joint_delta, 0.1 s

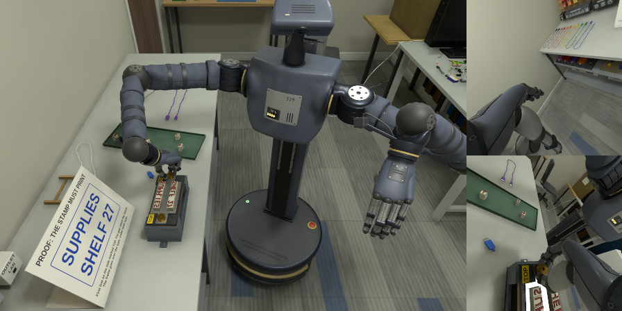R joints 101 52 -110 94 125 -103 -133, 426 -288 925, 0 4 -100, -99 14 0, 15, tips 15 33 123, 24 62 125, 6 64 125, -10 43 56, -22 42 51. L joints 74 73 -37 120 79 -98 40, 460 339 1114, 0 0 -100, -100 0 0, 96, tips 15 12 123, 21 -106 124, 4 -106 125, -12 -107 122, -28 -104 102. Torso joints 644. Base. Camera 998 241 1690, -66 -32 -67, -44 90 0

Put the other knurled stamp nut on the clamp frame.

R499530507509521551620485t501516495i499494498m500490496r500500500l501500501 B500500500
